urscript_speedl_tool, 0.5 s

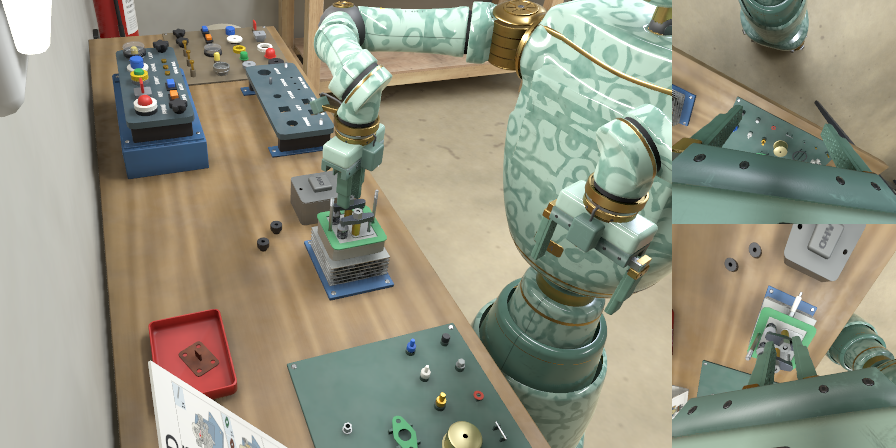R 61 594 774, 0 100 1, 56 -1 83, 24. L 359 542 554, -1 100 1, 60 1 -80, 110. Base. Camera 740, 4 65 76, 100 -6 0

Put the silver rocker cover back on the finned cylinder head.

speedl(in_tool([0.004, 0.004, -0.053, 0.00, 0.00, -0.06]), a=5) # right
rq_move(199) # right
speedl(in_tool([0.000, 0.000, 0.000, 0.00, 0.00, 0.00]), a=5) # left
rq_move(0) # left
set_base([0.000, 0.000, 0.000])
